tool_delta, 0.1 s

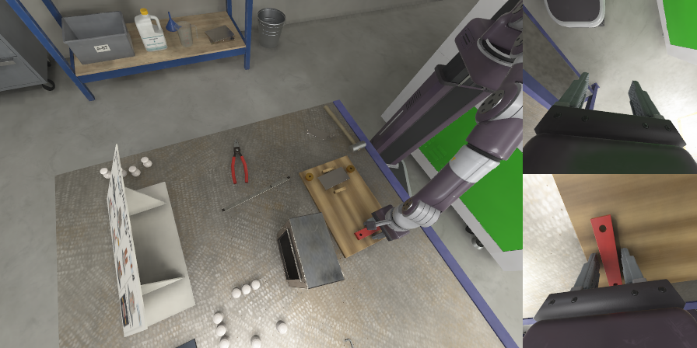R 456 727 164, 0 100 1, -39 -1 92, 41. L 1090 545 246, 0 100 1, 95 0 -30, 73. Base. Camera 755, 8 89 44, 100 -9 0

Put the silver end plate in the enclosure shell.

R499500500 L500500500 B500500500
